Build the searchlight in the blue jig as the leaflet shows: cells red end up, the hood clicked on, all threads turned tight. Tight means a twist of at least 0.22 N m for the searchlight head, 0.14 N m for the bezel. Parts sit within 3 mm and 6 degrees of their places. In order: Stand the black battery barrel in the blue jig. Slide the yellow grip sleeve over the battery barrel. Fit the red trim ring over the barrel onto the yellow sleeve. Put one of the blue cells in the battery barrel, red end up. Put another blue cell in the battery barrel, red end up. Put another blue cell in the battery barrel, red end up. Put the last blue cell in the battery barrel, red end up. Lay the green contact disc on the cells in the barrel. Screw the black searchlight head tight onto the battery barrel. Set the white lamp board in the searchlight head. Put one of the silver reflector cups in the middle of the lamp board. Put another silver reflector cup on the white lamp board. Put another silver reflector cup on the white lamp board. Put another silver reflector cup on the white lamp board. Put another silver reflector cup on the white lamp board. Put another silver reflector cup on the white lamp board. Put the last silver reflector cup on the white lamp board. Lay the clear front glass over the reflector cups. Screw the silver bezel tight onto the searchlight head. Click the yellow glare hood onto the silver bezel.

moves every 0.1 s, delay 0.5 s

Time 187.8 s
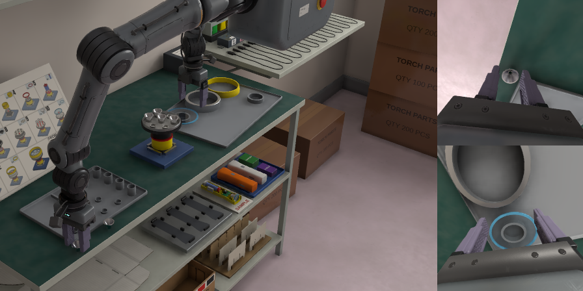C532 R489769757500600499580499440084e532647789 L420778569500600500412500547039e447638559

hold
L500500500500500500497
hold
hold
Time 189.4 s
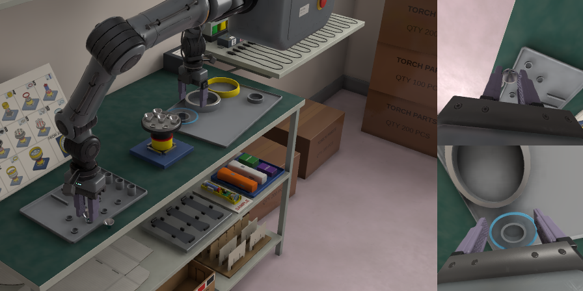C532 R489769757500600499580499440084e532647789 L426762583499600500409500543030e453629552

L519488547500496500500e478512523
L519489547500496499500e474511527
L519489547500496499500
L520490546500496500500
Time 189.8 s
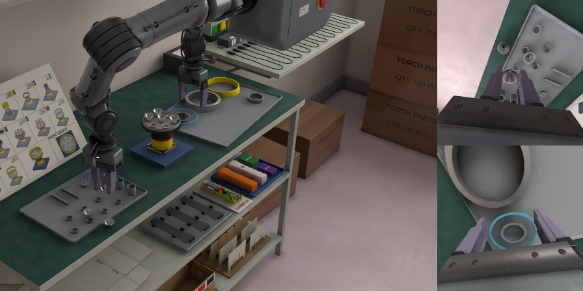C532 R489769757500600499580499440084e532647789 L436754606499600499407500536030e449631556

L520490547500496500500
L519490547500496500500
L519491547500496500500
L520492548500496499500e479512556
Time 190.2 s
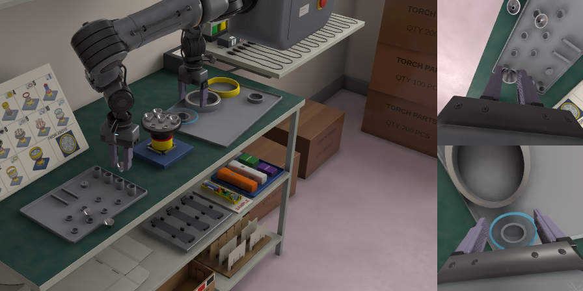C532 R489769757500600499580499440084e532647789 L444749624500600500405500531030e442635564

L520492548500495499500e483510559
L519493548500495500500e486505563
L520494548500496500500e488494569
L519496545500496500500e493489567
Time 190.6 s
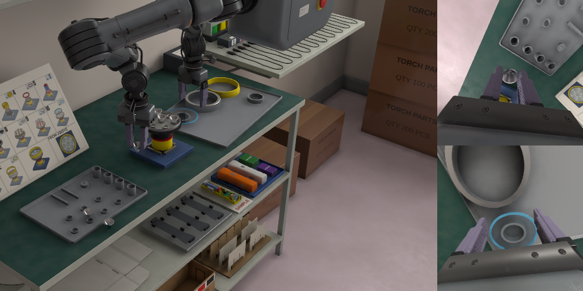C532 R489769757500600499580499440084e532647789 L453745644499600500403499525030e431642582

L515500537500497500500e499496550
L511503527500498500500e503503533
L507502514
hold
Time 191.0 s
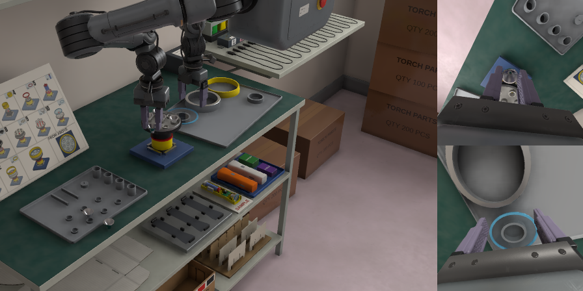C532 R489769757500600499580499440084e532647789 L462741665500600500402500519030e424646608

hold
hold
hold
hold
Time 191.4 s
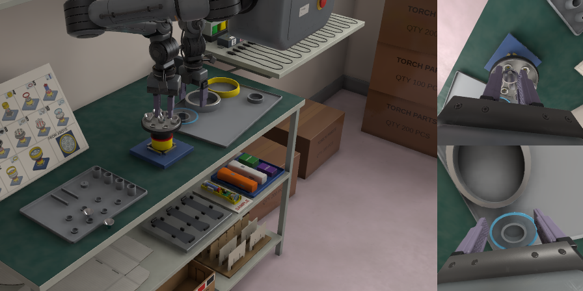C532 R489769757501600499580499440084e532647789 L469741681500600500401500514030e423644632

L499508500
L499515501
L500516501
L500513500
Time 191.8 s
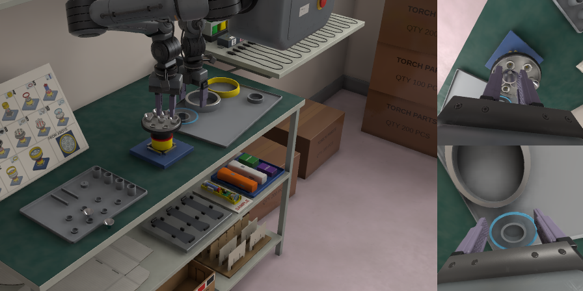C532 R489769757500600499580499440084e532647789 L470741682500600500401500514030e424645633

L500511500
L500508500
L500505500
hold
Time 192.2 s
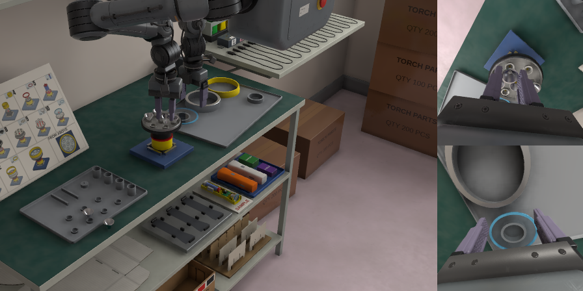C532 R489769757500600499580499440084e532647789 L470745683500600500401500514030e424647633

hold
L500501500500499500504
hold
hold
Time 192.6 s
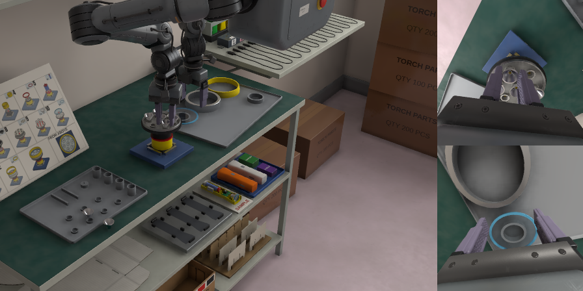C532 R489769757500600499580499440084e532647789 L470749683500600500401500514030e425650633

hold
hold
hold
hold
L500487500
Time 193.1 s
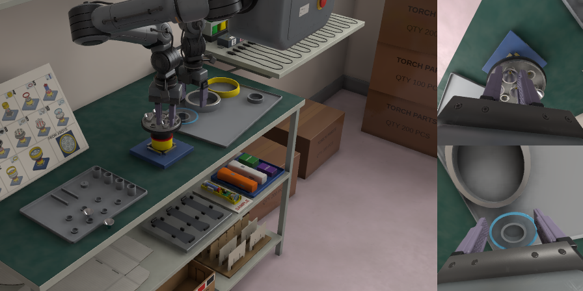C532 R489769757500600499580499440084e532647789 L470749683500600500401500514030e425650633

L499476497
L493480480500502500500
L487491462500505500509e493486457
L484500450500505500500e497488445
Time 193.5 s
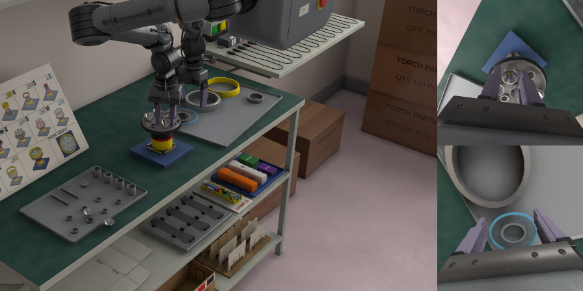C532 R489769757500600499580499440084e532647789 L470750683500600500401500514034e425650633

L483504449500505500500
L484507449500506500500
L484508449500506500500
L483510449500505500500
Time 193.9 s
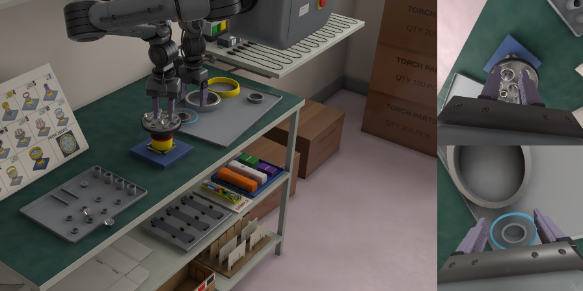C532 R489768758500600499580499440084e532647789 L468742677500600500401500516034e423646629

L483511450500505500500
L483512449500505500500
L483512450500506500500
L484514450500506500500
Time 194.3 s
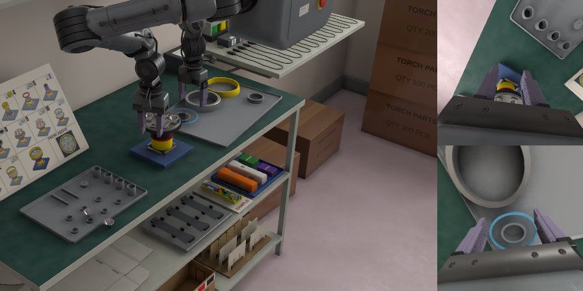C532 R489769757500600499580499440084e532647789 L460744655500600500403500524043e424642602

L484516451500505500500
L484518452500505500500
L484520453500506500500
L485525455500506500500
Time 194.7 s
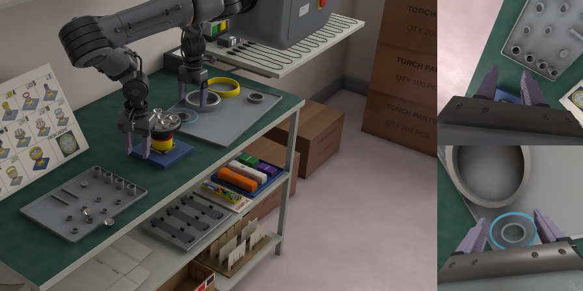C532 R489769757500600499580499440084e532647789 L452749633500600500405500531043e434638576

L487528459500505500500
L490528471500504501500
L494526484500504501500
L498516494
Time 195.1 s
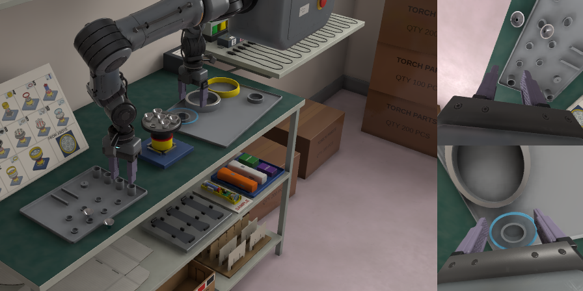C532 R489769757500600499580499440084e532647789 L444757611500600500408500539043e446633560

hold
hold
hold
L499507501500500500496
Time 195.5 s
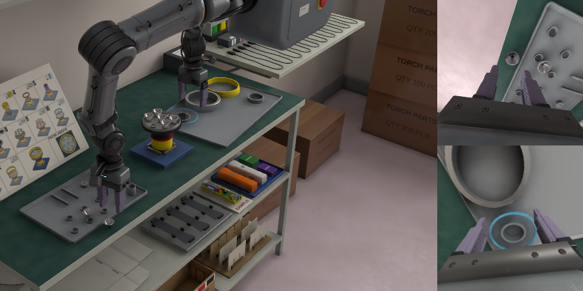C532 R489769757500600499580499440084e532647789 L439769596500600500411500546043e448634557

L498515501
L499516501
L500513500
L500508500
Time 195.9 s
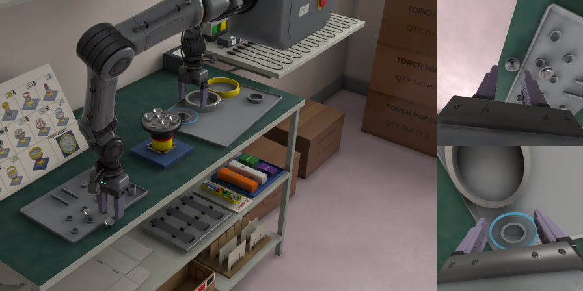C532 R489769757500600499580499440084e532647789 L438771595500600500412500547043e447635559

hold
hold
L500499500500500500489
hold
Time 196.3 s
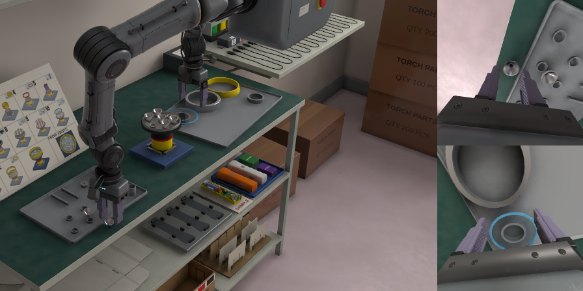C532 R489769757500600499580499440084e532647789 L438777596500600500412500547039e445639562

hold
hold
L500490500500500500497
L500478501
